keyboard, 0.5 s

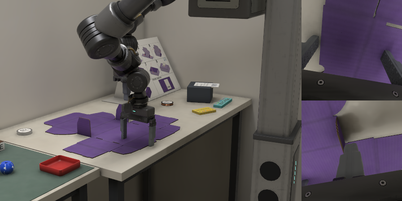R -93 445 1776, 2 100 -1, 57 0 82, 0. L -44 527 1510, -2 100 1, -82 -2 57, 107. Base. Camera 540, 0 25 97, 100 0 0

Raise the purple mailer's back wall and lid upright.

R> a7 r4 s16 k2 l3
